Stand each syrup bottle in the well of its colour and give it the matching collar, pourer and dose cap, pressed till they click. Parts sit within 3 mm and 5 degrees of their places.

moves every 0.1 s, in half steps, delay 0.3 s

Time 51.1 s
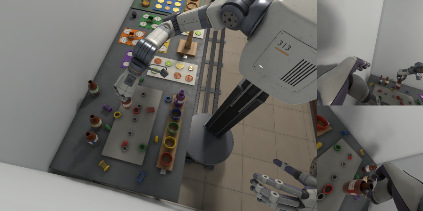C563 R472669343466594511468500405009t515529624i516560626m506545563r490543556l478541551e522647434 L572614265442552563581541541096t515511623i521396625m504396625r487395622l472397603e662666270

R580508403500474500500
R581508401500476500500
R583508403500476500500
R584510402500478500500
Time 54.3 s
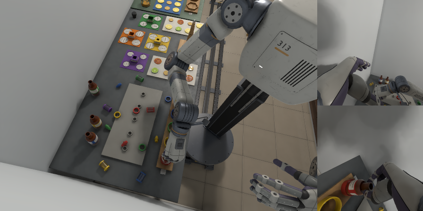C563 R518688288466594495509498400011t515528625i516561626m506545563r490543556l478541551e527667391 L572614265442552563581541541096t515511623i521396625m504396625r487395622l472397603e662666270

Rt500500499m500499507r500498507l501498506
Rt500502500m500500505l500499504
R500488503r500500504l500500503
R500464503m500500502r500500502l500500502
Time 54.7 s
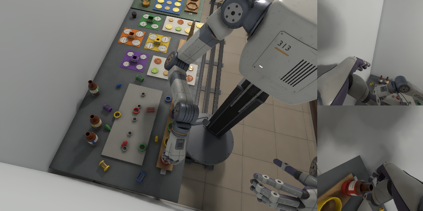C563 R518688287466594495509498400020t515521625i515569626m506544565r490542559l478541553e527667391 L572614265442552563581541541096t515511623i521396625m504396625r487395622l472397603e662666270

R488452505500502497500m500500502r500500502e490494488
R472458508499504496500m500500502
R444470514499508490500m500500502l500500501
R412472523498514483500m500500502r500500501
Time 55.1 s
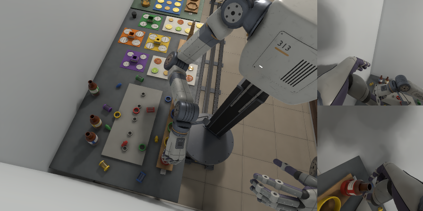C563 R518685288466594495509498400019t515523625i515571626m506543570r490541564l478540558e526667391 L572614265442552563581541541096t515511623i521396625m504396625r487395622l472397603e662666270

R384474528495520475500m500500502
R373480530494522471500
R367484532494524468500
R367488532494526468500
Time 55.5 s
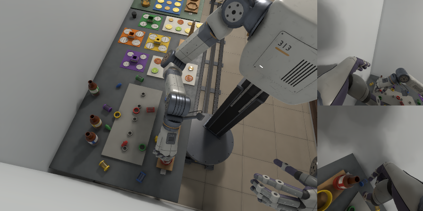C563 R508678290472596496503497400019t515523625i515571626m507543572r490541566l478540559e522664391 L572614265442552563581541541096t515511623i521396625m504396625r487395622l472397603e662666270

R370494533494526468500
R368498534494526468500
R368504534494524468500
R368510534494524471500
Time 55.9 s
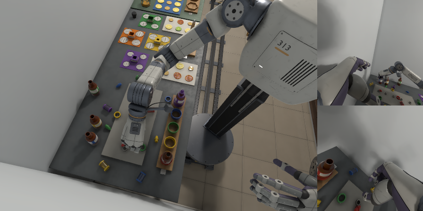C563 R482675296493600495486494401019t515523625i515571626m507543574r490541566l478540559e514658393 L572614265442552563581541541096t515511623i521396625m504396625r487395622l472397603e662666270

R371514531494524471500
R374520531495524473500
R388524530496520477500
R410524524497514484500
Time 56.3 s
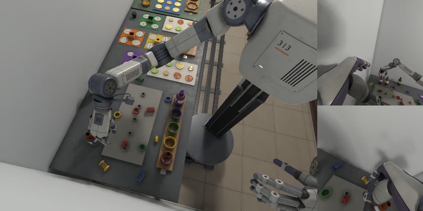C563 R456675303515598491468496405019t515523625i515571626m507543574r490541566l478540559e506651389 L572614265442552563581541541096t515511623i521396625m504396625r487395622l472397603e662666270

R435526516499508493500
R464528507502504499500
R487526503
R497514503
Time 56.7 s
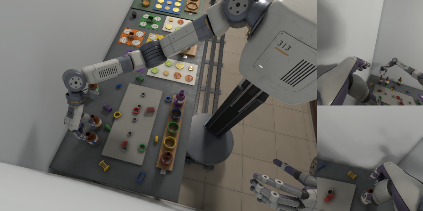C563 R434679308530594484455499411019t515523625i515571626m507543574r490541566l478540559e498640379 L572614265442552563581541541096t515511623i521396625m504396625r487395622l472397603e662666270

R498506501
hold
hold
R502520499
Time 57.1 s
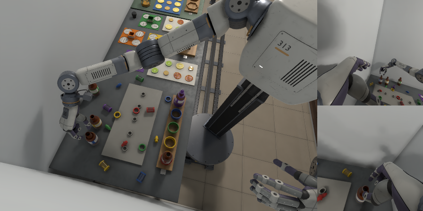C563 R429684309531594484454500411019t515523625i515571626m507543574r490541566l478540559e496636375 L572614265442552563581541541096t515511623i521396625m504396625r487395622l472397603e662666270

R503538497t500506500i500493500
R504544499
R503532497t500506500i501493500
R502520499t500501500i501493500
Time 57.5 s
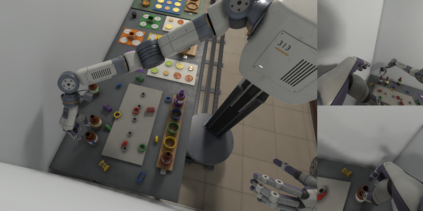C563 R429685309530594484453500412019t515523625i515571626m507543574r490541566l478540559e496636375 L572614265442552563581541541096t515511623i521396625m504396625r487395622l472397603e662666270

Ri501493500
Rt500502499i500497499
Rt501509498i501495498r500500499l501500500
Rt501514496i501491496m500500497r500500497l501500498
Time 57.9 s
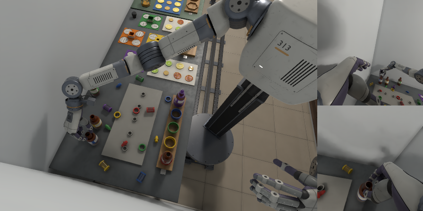C563 R430692309530594484454500411010t515528625i515563626m507543574r490541566l478540559e497637373 L572614265442552563581541541096t515511623i521396625m504396625r487395622l472397603e662666270

Rt501516496i502487496
Rt501514496m500500497r500500497l501500497
R501484502i502487496m500500497r500500497
R504460502m500500497r500500497l500500498
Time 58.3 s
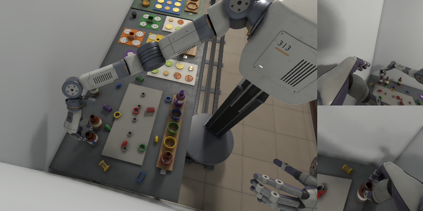C563 R430692309530594484454500411008t515529624i516561626m507543573r490541565l479540559e497637373 L572614265442552563581541541096t515511623i521396625m504396625r487395622l472397603e662666270

R512442505m500500497r500500497l500500498
R529444509499496498500
R555456518499490498500m500500497r500501497l500501498
R583464526500484500500
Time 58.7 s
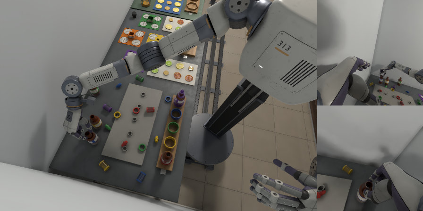C563 R430689309530594485453500412008t515530624i515561626m507544569r490540561l479540556e497638375 L572615264442552563581541541096t515511623i521396625m504396625r487395622l472397603e662666270

R607470535500476500500m500500497r500501498l500501498
R618472539500472500500
R622476541499468498500m500501498r499501498l500501498
R625480541499468498500
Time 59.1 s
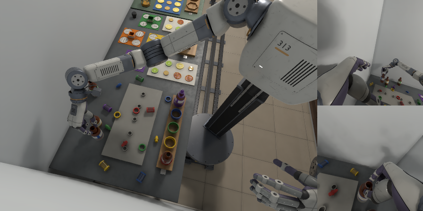C563 R440680313531594486459500409008t515530624i515561626m507544566r490541558l479541553e501645386 L572614265442552563581541541096t515511623i521396625m504396625r487395622l472397603e662666270

R625484541500468497500e543526563
R627488541502468499500e545524559
R627490541500466500500
R627494541500466500500
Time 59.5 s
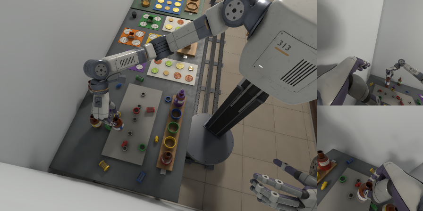C563 R464675321532594492478499402008t515530624i515561626m507544564r490542556l478542551e509652402 L572614265442552563581541541096t515511623i521396625m504396625r487395622l472397603e662666270

R625498541500468497500
R625502541500468497500
R623506539499470498500
R625512541500470500500e556510547
